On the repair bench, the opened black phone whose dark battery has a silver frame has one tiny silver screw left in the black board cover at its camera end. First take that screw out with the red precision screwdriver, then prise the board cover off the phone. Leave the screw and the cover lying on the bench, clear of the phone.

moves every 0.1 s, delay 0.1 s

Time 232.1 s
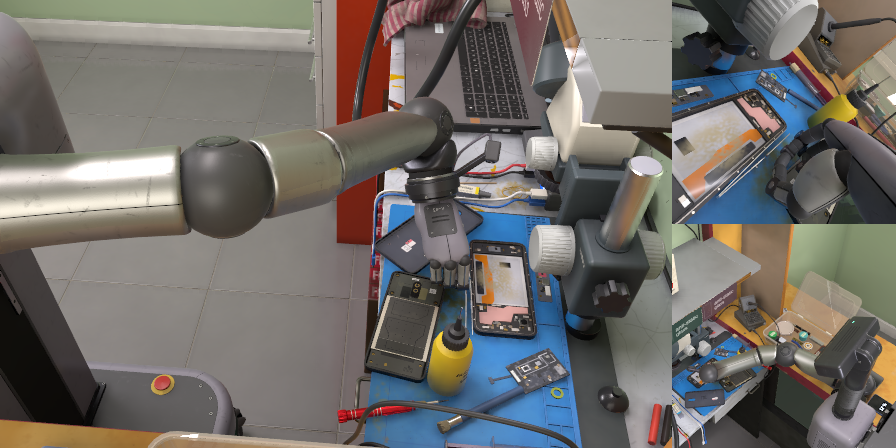C544 R536655385520598501508500400000t515534590i517543591m506538554r491536548e474592355

R485481501502496483500t501502499i500498499m500499501r500500501
R488486501501497487500m500499502r500499501
Rr500499502
Rt500502499m500500502
hold
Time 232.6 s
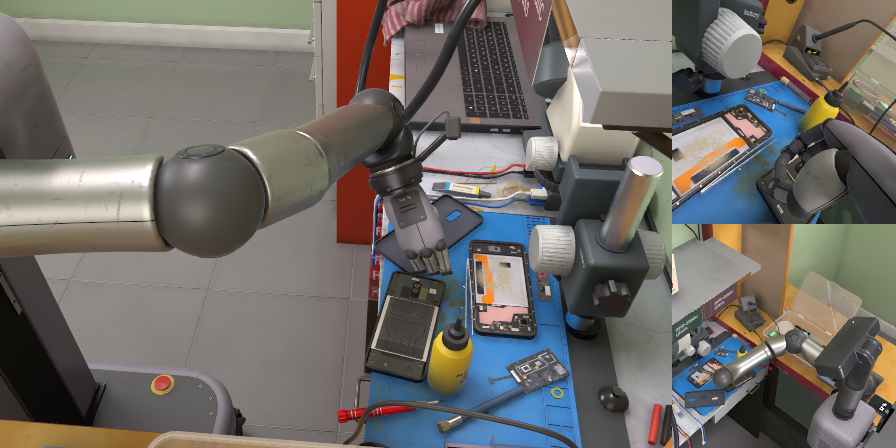C544 R532649385537593505513500401000t515534590i517543592m506537556r491535550e473587347

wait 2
Rt500501500i500500501m500500501
Rt500494506i498510509m499499510r500500501
Rt500478514i499528515m498505529r500499502
R499499500t499466513i502539511m499535544r500499503
Rt497464506i504534502m499548536r500499504
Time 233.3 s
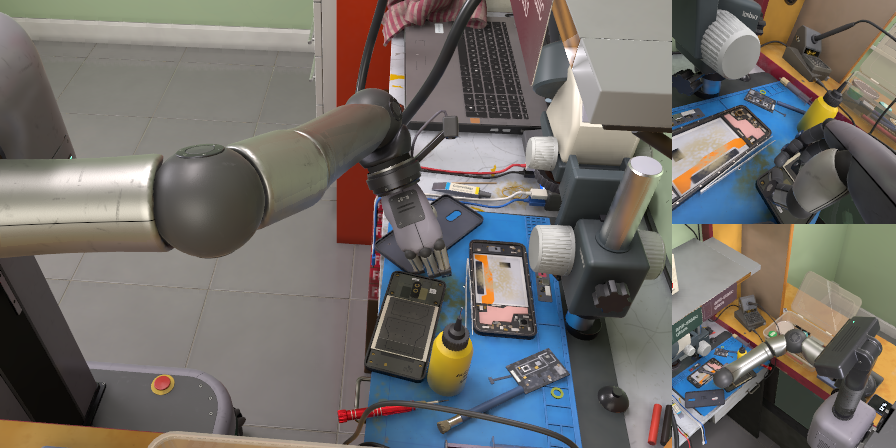C544 R532649385537593504513500401016t514521601i515562605m505537578r492534552e473587347

Rt500477500i505519497m500541518
Rt500488499m502522504r500500502
Rt500495499m502512500
Rt499497499
Rt499503501i500501500m501501499
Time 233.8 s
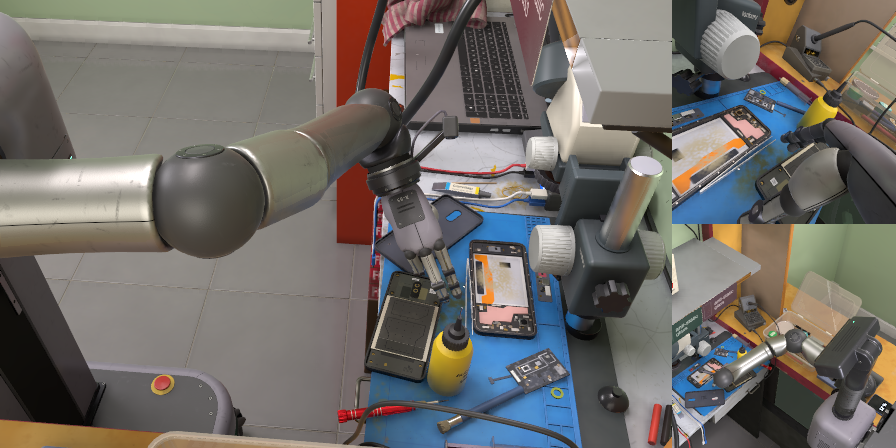C544 R532649385537593504513500401081t513490604i520585606m505588606r492534555e473587347

R490497496501499497500t500513501i500492500m500490499
R477495490502497492500t500515501i500491500m500489500
R465493484502496487500t500512500i500491499m500489500
R458492482503496485500t500509499i500492499m500488500
R457492481503496485500t500512500i500490500m500488500
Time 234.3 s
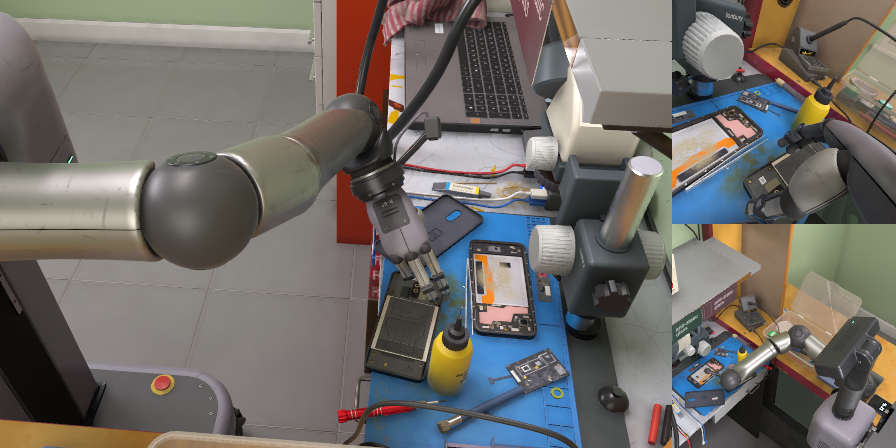C544 R525648382546589507516500401057t513505605i520575605m506576606r492534555e471584337

R457493481503495485500t500513500i500488500m500488500
R460494479502495486500t500512500i500488500m500488500
R463495477502495487500t500503500i500494500m500494500
R468496474501496493500t500504499m500497499r500500499
R474497471500497500500t500502500i500496500m500496500r500500501
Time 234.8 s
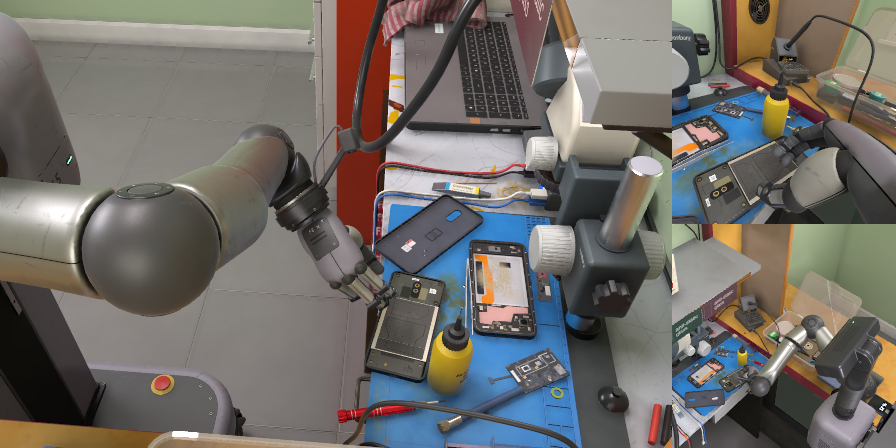C544 R510645373562577514522500403028t513519605i520560605m505560605r492534555e466580324

R480499468498498507500t500503500m500496500r500500501
R485501466497498510500t500499500i500498500m500499500e478496466
R487501465497497512500t500505499i500496499m500497499r500500498
R488502464497497512500t499500500i500499500m500499500r500500499
R488502463496497512500t500504499i500497499m500497499r500500499
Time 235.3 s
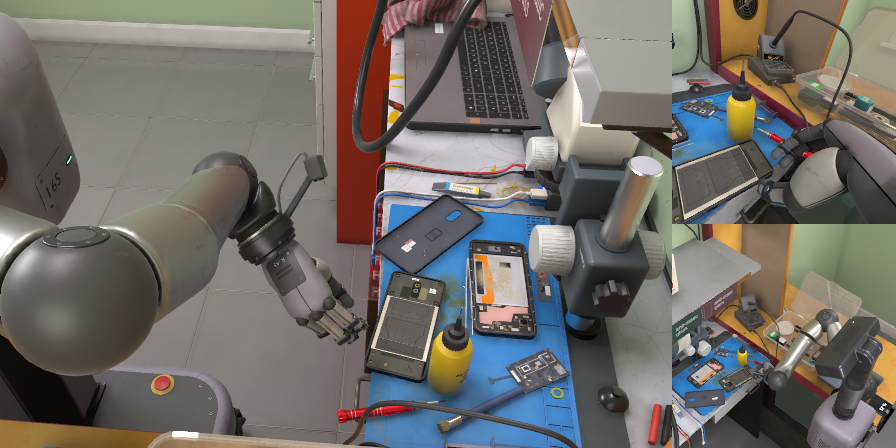C544 R502645359554583514526500403020t513523604i520555605m505556605r492534555e457577310

R488502463496498512500t501505499i500497499m500497499r500500498
R489502463496498512500t500499500i500501500m500500501r500500501
R489502464497498512500t500498501m500502501
R491501472498498509500m500502501
hold
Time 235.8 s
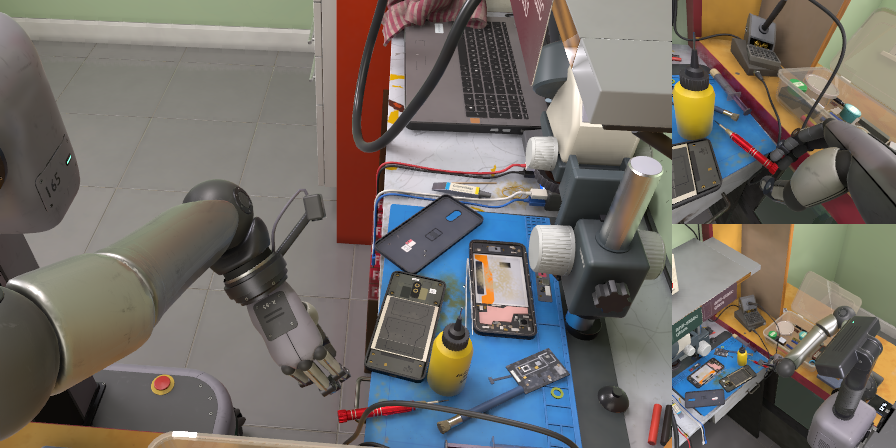C544 R498646344539591512529500404019t513523604i520555605m505555605r492534555e445577299

R498500494
hold
hold
hold
R506502500496503505500
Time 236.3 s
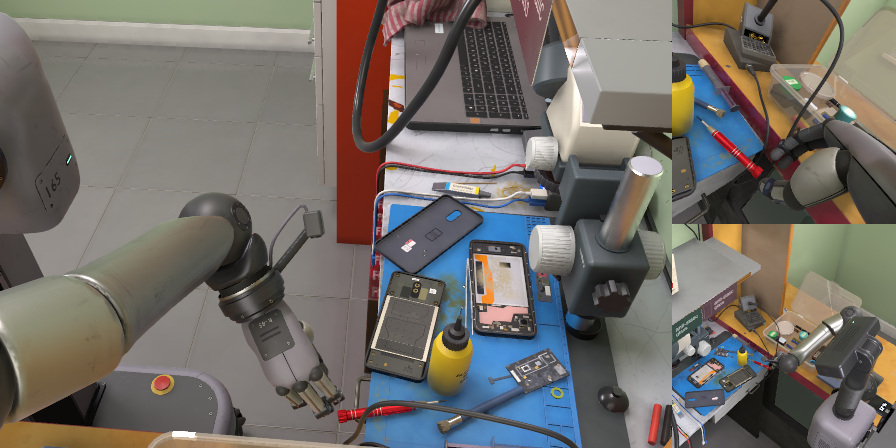C544 R497647341536593512530500405020t513523604i520556605m505556605r492534556e444577297

R512506499492506511500
R517508500489509515500
R518510500488510516500
R518510501488510517500e533505533
R517512501488509516500
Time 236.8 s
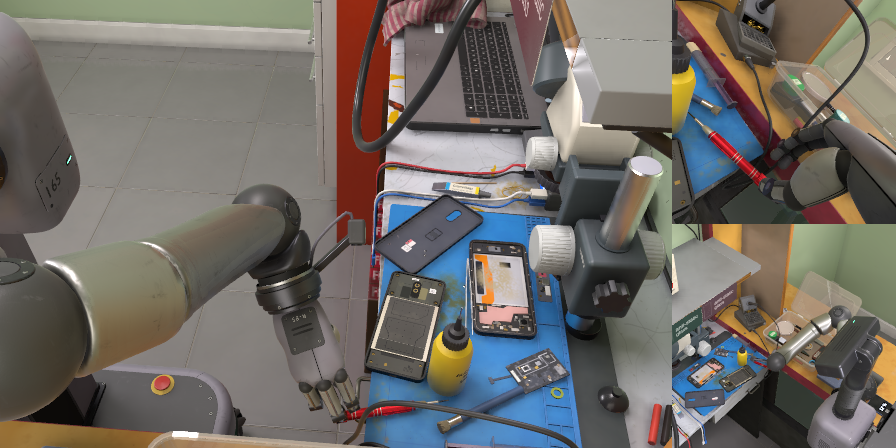C544 R502650340519598496520492402020t513523604i520556605m505556605r492534556e455576308

R514516501491507512500
R511520502
R506519501
R503515501499500501500
hold
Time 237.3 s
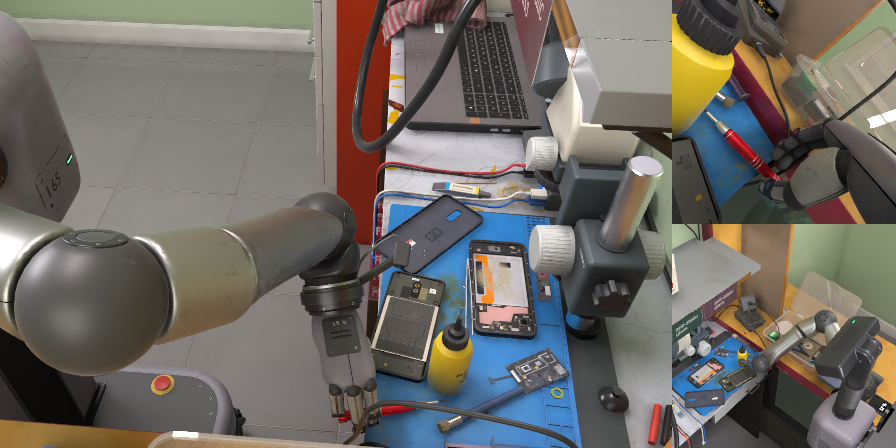C544 R506657340508599487516486402020t513523604i520556605m505556605r492534556e462580315

hold
hold
hold
Rt500504500i500497500m500495500
Rt500505500i500496500
Rt500505500i500496500m500494500
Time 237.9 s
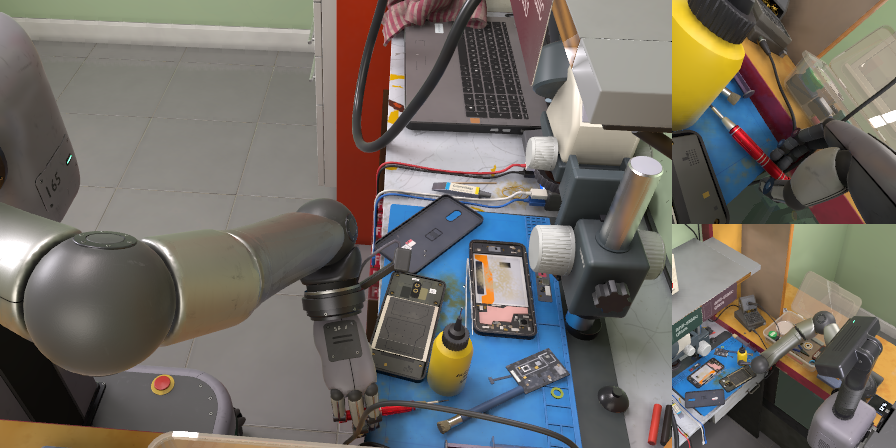C544 R506658340507599487516486402014t513526604i520553605m505552606r492534556e462581316

Rt500505500i500496500m500494500
Rt500504500i500496500m500494500
Rt500499500i500495500m500499499
Rt500499500i500495500
Ri500494499
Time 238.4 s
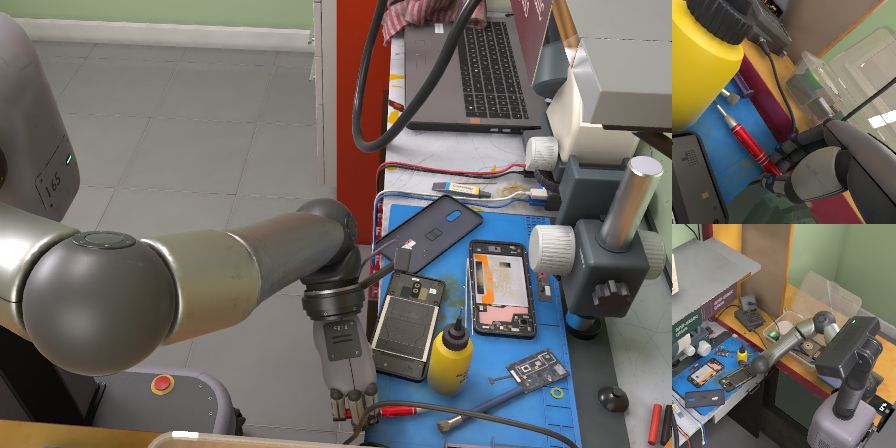C544 R506658340507599487516486402009t513527605i520549606m506548605r492534556e462581316

Ri500493499
Rt500506499i499497499m500498500
Rt501513496i498495498m499496498r500500498
R500501501t502518494i498493497m499493497
Ri498491497r500500497
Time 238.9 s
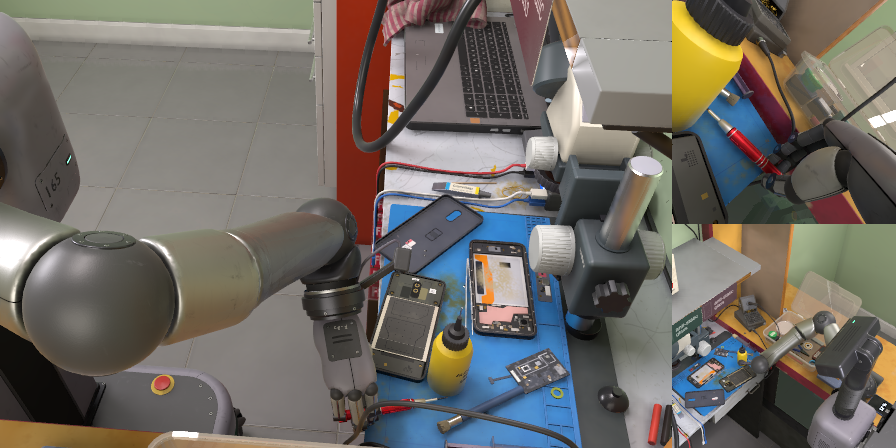C544 R506658340508599487516486402006t513529604i520548606m505548605r492534554e462581316

Ri498490496m500492496
Rr500500498
Rr500500498
Rt502516494m499493497r500500498
hold
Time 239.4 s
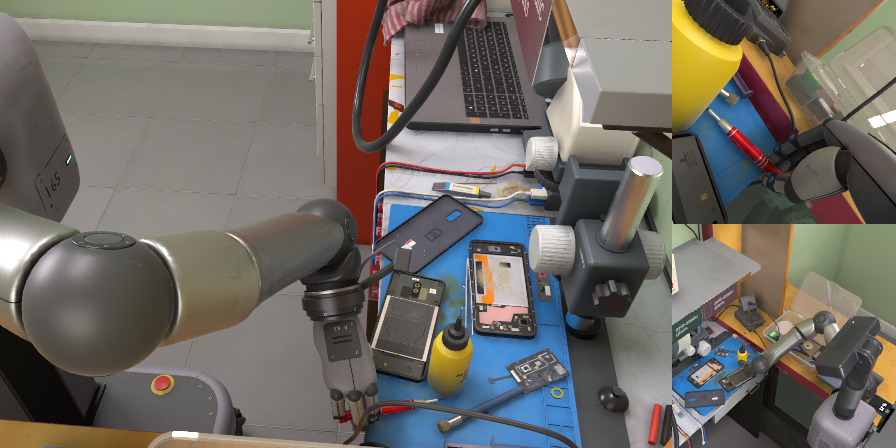C544 R506658340508599487516485402006t513529605i521547606m506548605r492534551e462581316

Rr500500498
R499499501
R495494501
R489487500500498500500m500492497r500501498
R477478498500495499500
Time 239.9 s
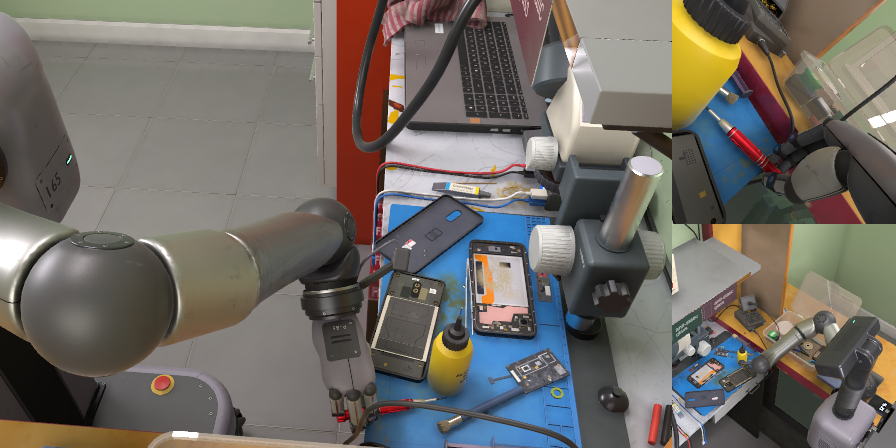C544 R505657340507599487516486402006t513529604i521547606m505548605r492534549e461580315

R468473497499490499500
R471475500496485496500
R481480505494481494500r500501499
R490484509492479492500
R495486511491479492500
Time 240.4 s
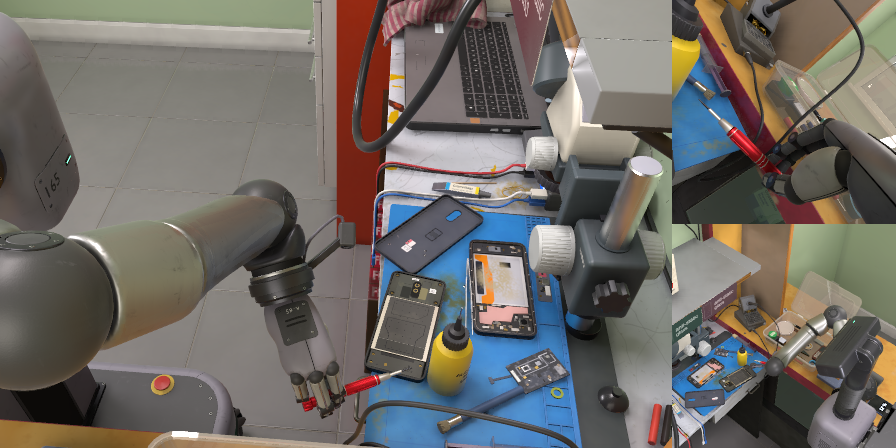C544 R496648340516597484535479409006t513529604i521547605m506548605r491536547e455573309

R497487511491478491500
R497487511491478491500e497493501
R497487511491478491500
R498488511491478491500
R501489512491478491500
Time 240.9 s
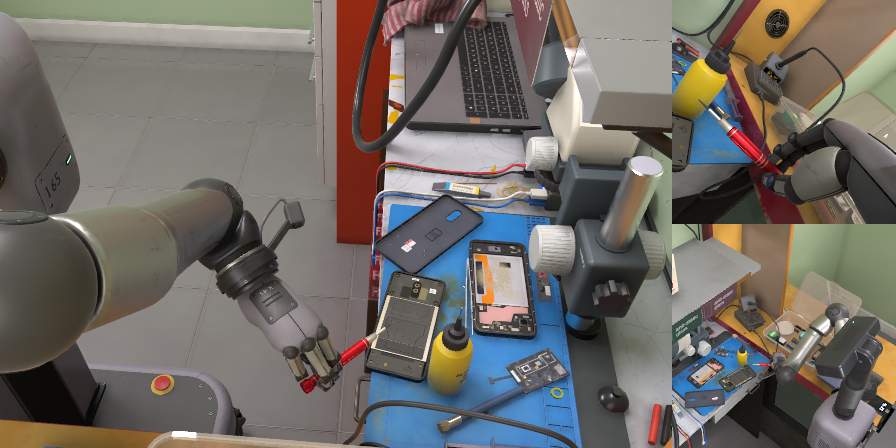C544 R496643344534592480557463426006t513529604i521547605m506548605r491536547e453569310

R505490513491478491500
R510492514491478491500
R514494514491478491500
R515496514491478491500
R514496513491478491500
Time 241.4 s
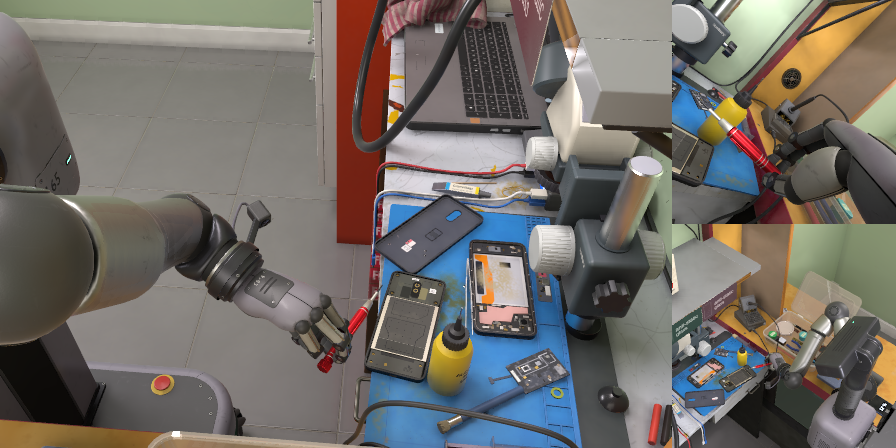C544 R500640349551584482570447452006t513529604i521547605m506548605r491536547e454566312

R512496511491478491500
R510497510491478491500
R508497509491478491500t503516495i498492497m499492496r500501500e497496500
R506496508490478491500e496496499
R503495508489479491500
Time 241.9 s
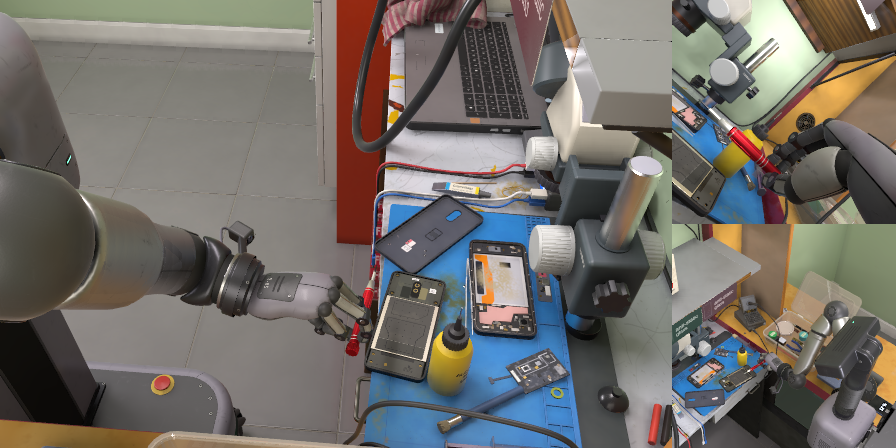C544 R505638353566575490573434482006t513529605i521547605m506547605r491536547e453564313

R500495509488480490500
R498494510487482489500
R496494511485484488500
R495493512484485488500
R494492513484485487500
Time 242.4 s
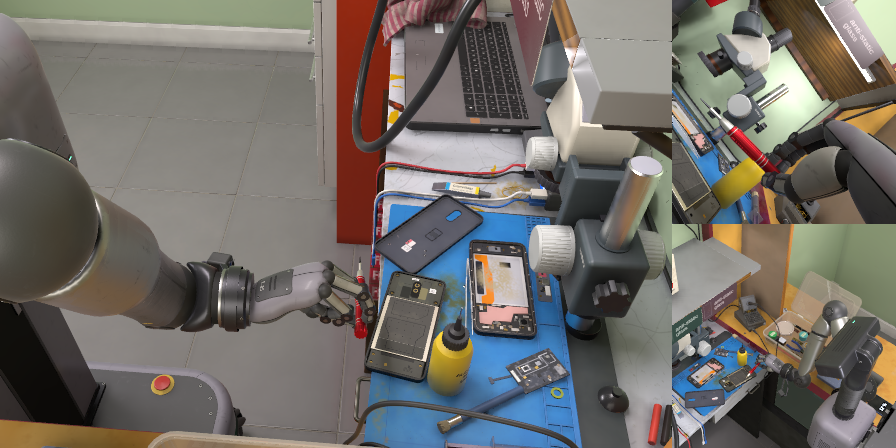C544 R505636357578562495562423513006t513529605i521547605m506547605r491537547e455562317

R493491513484485487500
R492490513484485487500
R492490514484485487500
R492490515483485487500
R496493515483485487500
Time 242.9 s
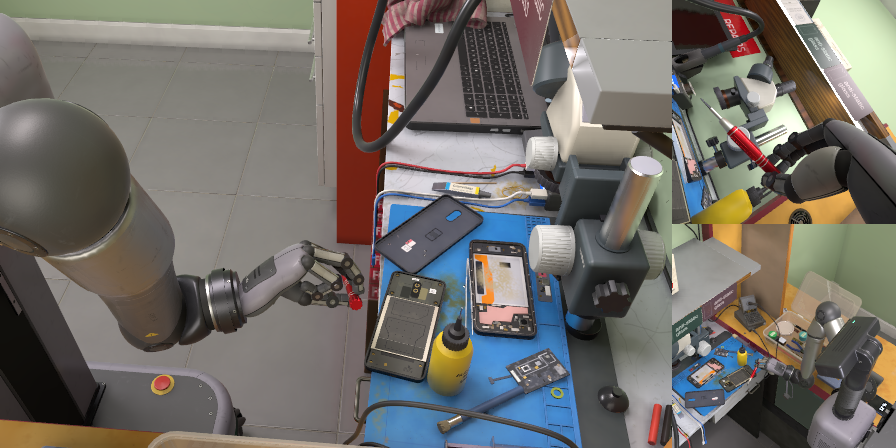C544 R502631362589546500542420542006t513529605i521547605m506547605r491537547e458560325

R501495515483486487500
R505498514484486488500
R507500514484485488500e506502510
R508500514484485488500e504503504
R509500513483485487500e504503505
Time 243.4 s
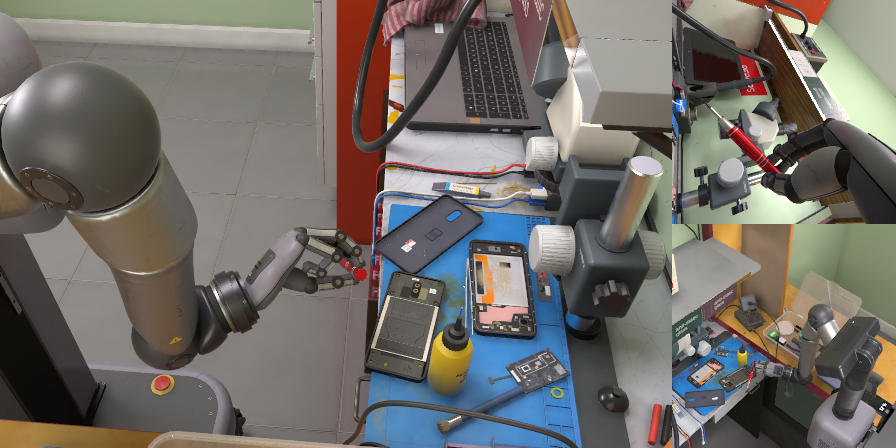C544 R504630368594531510517427566006t513529605i521547605m506547605r491537547e461560331

R509500513483485487500
R509501513483485487500
R508501513484486487500
R508500513484486487500
R509500513484485488500
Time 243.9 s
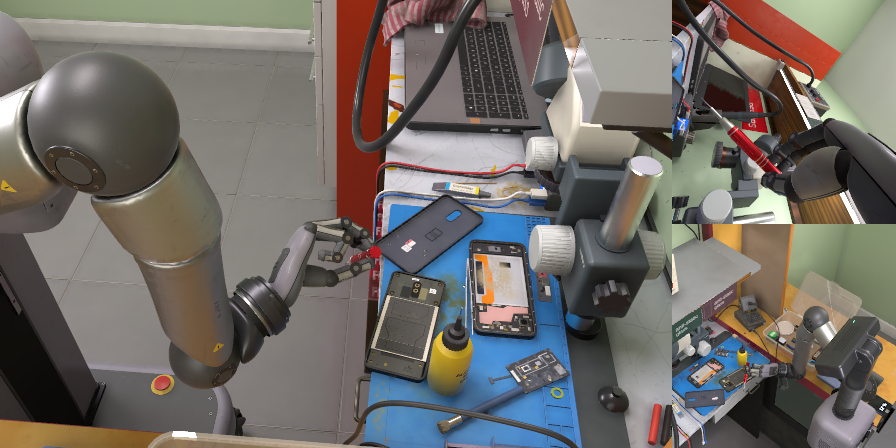C544 R508630373595517524490443582006t513529605i521547605m506547605r491537547e463560337

R509499514483485488500
R509499514483485488500
R509499513483486487500
R509500513484486487500
R510500513484485487500
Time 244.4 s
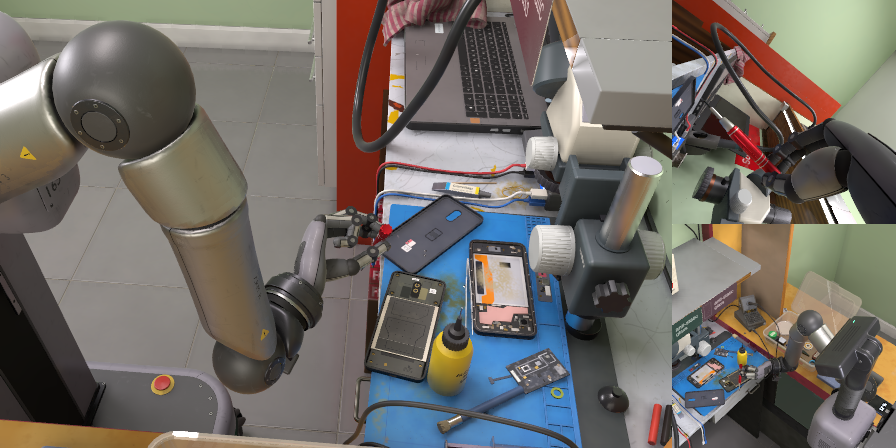C544 R511630379591508540464468588006t513529605i521547605m506547605r491537547e464559346

R510500513484485487500
R509499513483485488500
R508500512484486488500
R507502511486488490500
R505508507491492493500
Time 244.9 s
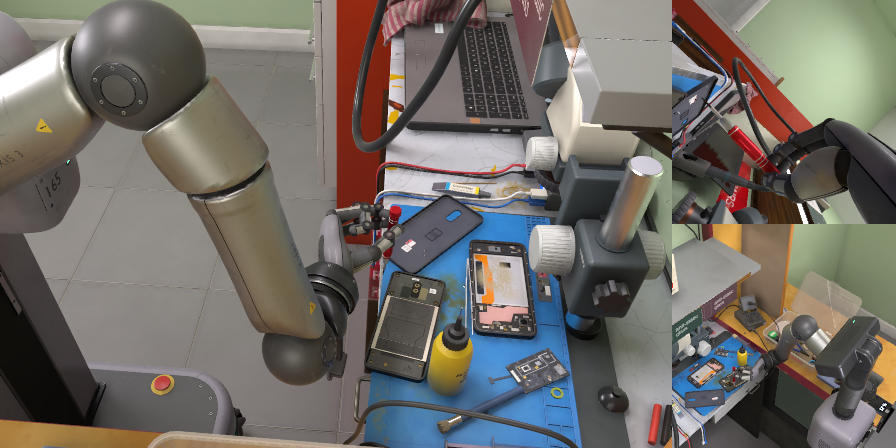C544 R515630384582504557443495582006t513529605i521547605m506547605r491537547e465560353

R503511504495496496500
R501509502
hold
hold
R499500501
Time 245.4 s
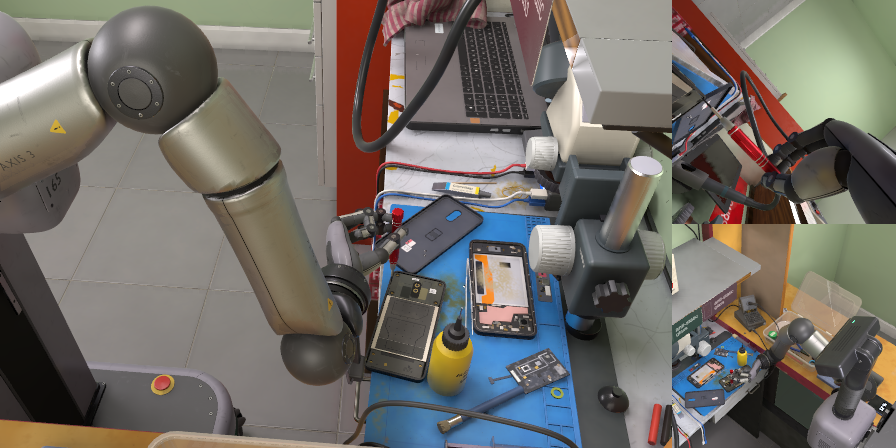C544 R516633385580504560440500580006t513529605i521547605m506547605r491537547e466562354

hold
hold
hold
R499500501
R499501501
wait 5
R500501501
Rt501517493i498493497m499492495
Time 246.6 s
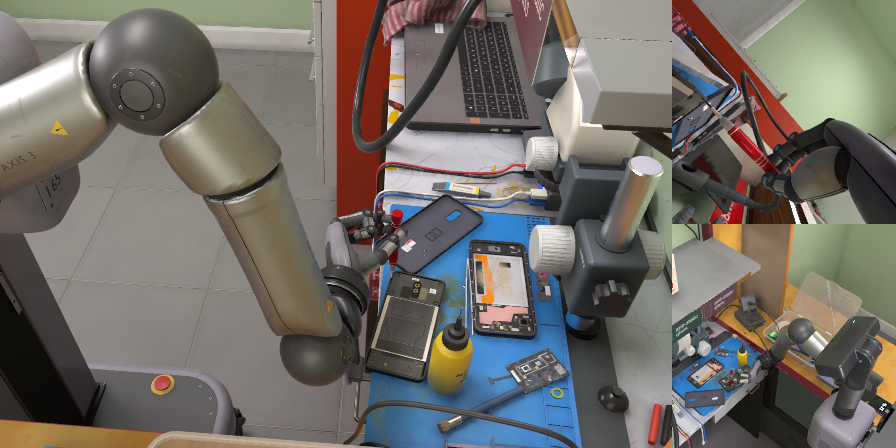C544 R516634385580504560440500580006t513529605i521547605m506547605r491537547e466563354

R499502501
R499503500
hold
hold
hold
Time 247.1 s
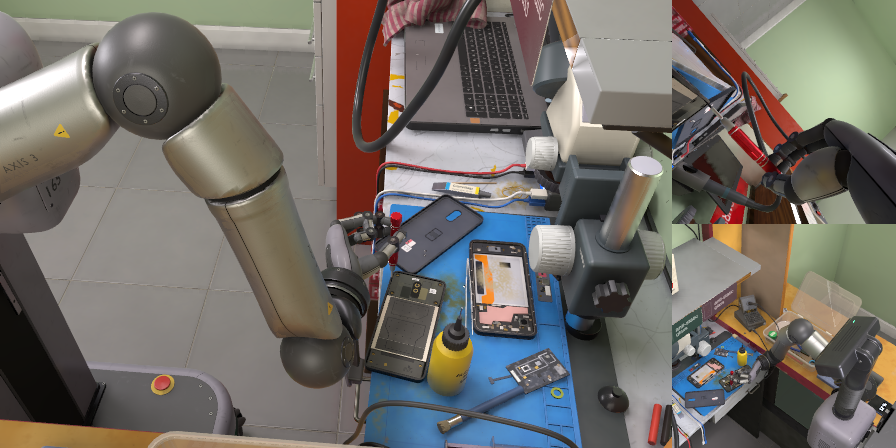C544 R516635385580504560440500580005t513529604i520547605m506547604r491537547e467563354

hold
hold
hold
hold
hold
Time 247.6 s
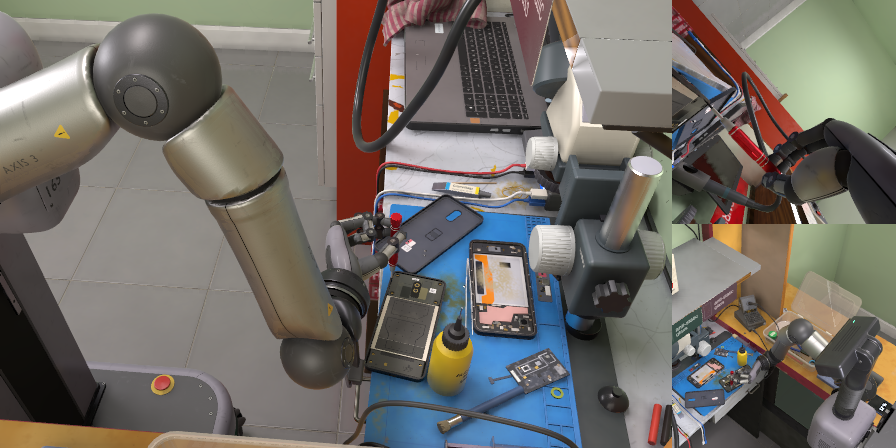C544 R516635385580504560440500580005t513529604i520547605m506547604r491537547e467563354

hold
R498499504497506499500
R496499507495512498500
R494500509495516496500
R492501508496518494500
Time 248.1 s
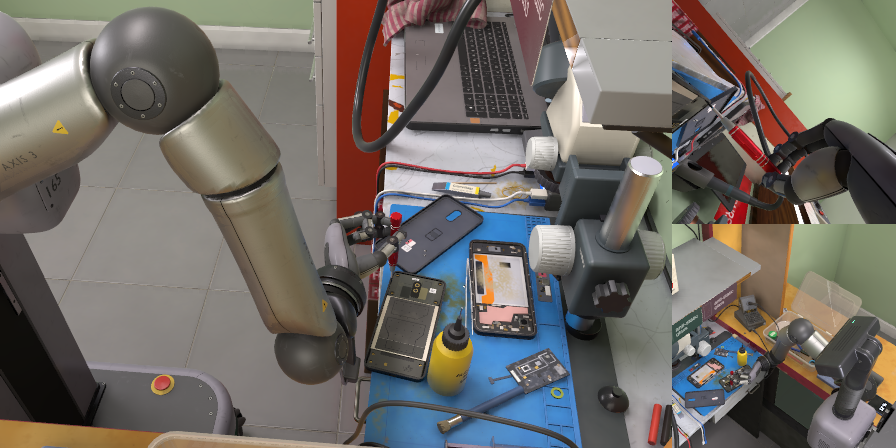C544 R515635386585504553447503584005t513529604i520547605m506547604r491537547e465561356

R491501506498518492500
R491502505498518491500
R491502506499518490500
R490503506499518489500
R490504506500518488500e507513496
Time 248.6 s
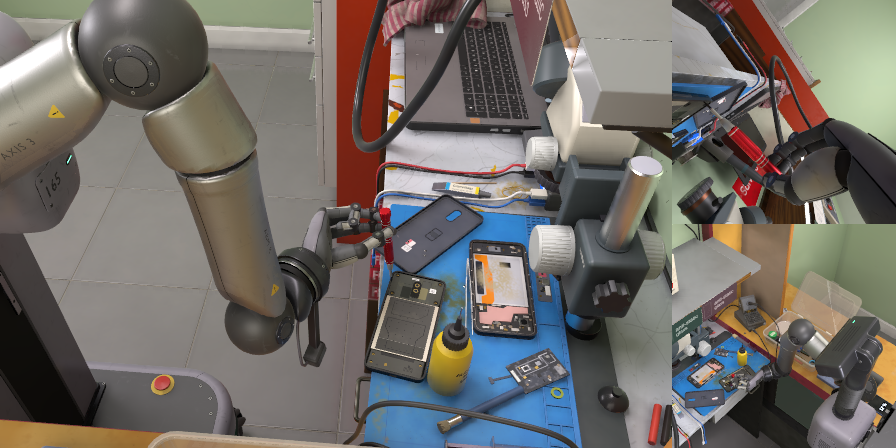C544 R512635388595495530470510595005t513529604i520547605m506547604r491537547e465560358

R490504506500518487500e509517489
R490504506501518486500e511522490
R490505506501518486500e512527495
R490505506502518486500e513532496
R490506506502518485500e514538492
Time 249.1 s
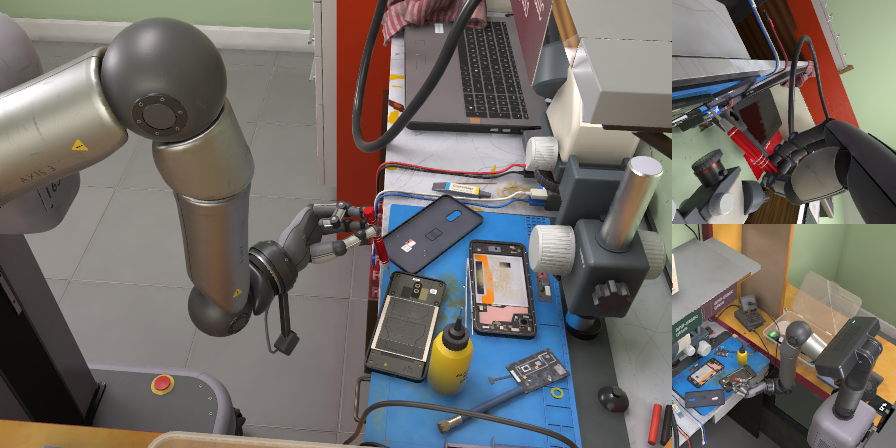C544 R509636389597477506497512599005t513529604i520547605m506547604r491537547e469569356

R490507506503517484500e514544489
R491507506503516484500e512547490
R491508505502513484500e509547491
R491508505500510484500e506547486
R491509504498506484500e504545480
